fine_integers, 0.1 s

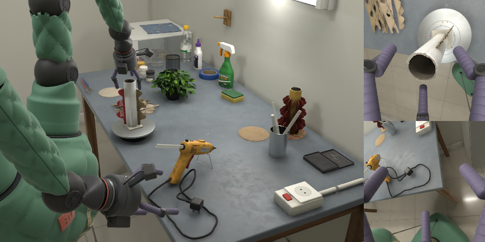R 436 -38 1000, 45 75 -48, 86 -51 1, 102. L 36 598 978, -8 34 -94, 95 -25 -18, 86. Camera 736 -713 1574, -31 83 -46, 94 35 0
43594,-3793,99962,-20417,-11656,-12115,10194,3598,59758,97834,-22400,-16829,-2010,8628

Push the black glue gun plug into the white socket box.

43595,-3752,99964,-20407,-11653,-12129,10197,4480,57745,100001,-22338,-16777,-2037,7129
